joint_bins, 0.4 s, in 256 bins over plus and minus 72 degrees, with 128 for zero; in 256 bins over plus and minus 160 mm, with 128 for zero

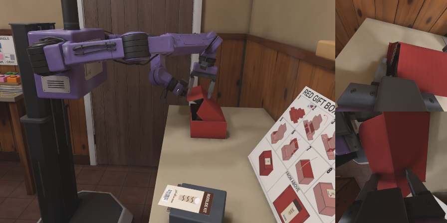R joints 99 -1 80 47 -31 -117 -7, 575 9 943, -16 0 -99, 99 5 -16, 73. L joints 90 43 67 120 -139 -88 131, 569 129 880, 87 5 -49, 7 -100 2, 24. Torso joints 696. Base. Camera 548 -1060 1245, -9 94 -34, 99 10 2

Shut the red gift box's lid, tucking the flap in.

128 128 128 129 128 129 128 197 126 134 130 142 130 116 133 65 130 128 128 128
